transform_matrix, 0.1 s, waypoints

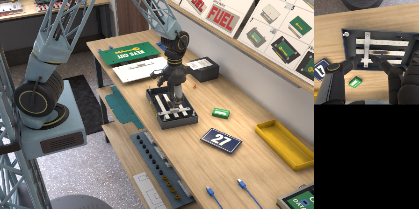R 576 29 87, 0 0 -100, 10 100 0, 27, tips 0 -26 175, 30 124 157, 0 23 178, -30 125 157. Camera 98 -1019 869, 29 77 -57, 93 -37 -2
matrix: -0.995 0.098 0.003 0.576 0.098 0.995 0.000 0.029 -0.003 0.000 -1.000 0.087; gripper: 0.027; thumb: 0.000 -0.026 0.175; index: 0.030 0.124 0.157; middle: 0.000 0.023 0.178; ring: -0.030 0.125 0.157

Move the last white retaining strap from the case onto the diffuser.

matrix: -0.995 0.097 0.003 0.576 0.097 0.995 0.000 0.029 -0.003 0.000 -1.000 0.049; gripper: 0.028; thumb: 0.000 -0.027 0.175; ring: -0.030 0.123 0.158
